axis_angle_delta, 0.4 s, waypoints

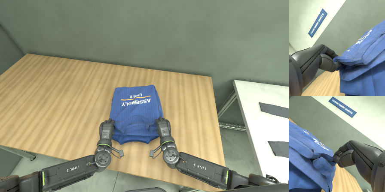R 454 -109 107, 71 5 -71, 70 5 71, 0, tips 13 42 101, 17 47 105, 2 45 104, -10 41 102, -23 43 92. L 472 125 97, 71 -6 -70, -70 6 -71, 0, tips 15 -37 102, 18 -50 106, 5 -47 105, -11 -42 103, -24 -44 91. Base. Head -6 52. Camera 128 -8 756, 62 -6 -78, -10 -99 0

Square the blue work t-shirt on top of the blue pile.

right position: -1.7 0.4 0.0; rotation: 0.65 -0.48 -0.60 0.1; thumb: 0.5 3.0 -2.2; index: -0.1 -2.3 -1.2; middle: 0.2 -0.9 -0.5; ring: 0.0 0.1 0.0; little: 0.0 0.0 0.0
left position: -0.7 0.4 0.2; rotation: -0.98 0.19 -0.01 0.4; thumb: 0.5 -3.4 -2.4; index: -0.2 2.5 -1.2; middle: -0.1 1.2 -0.6; ring: 0.0 0.0 0.0
base: 0.0 0.0 0.0
head: 0.1 0.0
